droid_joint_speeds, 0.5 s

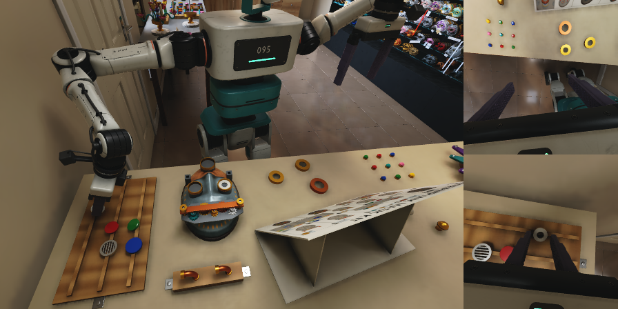R joints 93 89 -106 107 64 -93 123, 326 -591 43, -13 -44 -89, -97 23 3, 46. L joints 153 53 -119 115 -48 97 -124, 330 241 314, 0 0 -100, 0 -100 0, 128. Torso joints 380. Base. Camera 791 -383 610, -65 29 -70, 38 93 4

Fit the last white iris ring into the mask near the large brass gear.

[-0.04, 0.02, -0.02, -0.02, -0.03, 0.09, 0.01, 0.64, 0.00, 0.00, 0.00, 0.00, 0.00, 0.00, 0.00, 0.00, 0.000, 0.000, 0.000, 0.000]
